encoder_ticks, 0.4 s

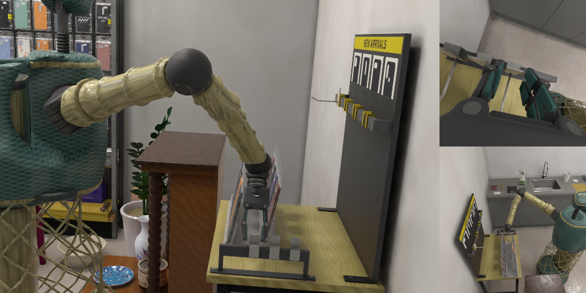R joints 125 52 24 112 -94 -77 -20, 613 -502 118, -17 -47 -87, -94 34 0, 43. Torso joints 741. Base. Camera 96 -1779 717, 28 93 -23, 96 -28 5
3473,2640,2326,3318,984,1168,1819,43,741,0,0,2048

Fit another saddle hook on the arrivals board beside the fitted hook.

3472,2640,2325,3317,983,1170,1819,20,741,0,0,2048
